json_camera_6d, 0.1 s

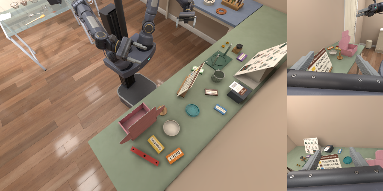R -11 -213 710, 94 34 0, -33 93 -15, 75. L 306 -515 990, -24 90 -37, -95 -13 28, 110. Base. Camera 1028, -5 -47 -88
{"right": {"position": [-0.011, -0.213, 0.710], "rotation": [0.057, -0.144, -0.988, -0.333, 0.930, -0.155], "gripper": 0.075}, "left": {"position": [0.306, -0.515, 0.990], "rotation": [-0.204, -0.419, -0.885, -0.950, -0.133, 0.282], "gripper": 0.110}, "base": [0.000, 0.000, 0.000]}

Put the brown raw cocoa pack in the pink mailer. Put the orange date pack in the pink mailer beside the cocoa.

{"right": {"position": [-0.004, -0.182, 0.727], "rotation": [0.024, -0.087, -0.996, -0.472, 0.877, -0.088], "gripper": 0.075}, "left": {"position": [0.305, -0.515, 0.990], "rotation": [-0.204, -0.419, -0.885, -0.950, -0.133, 0.282], "gripper": 0.110}, "base": [0.000, 0.000, 0.000]}
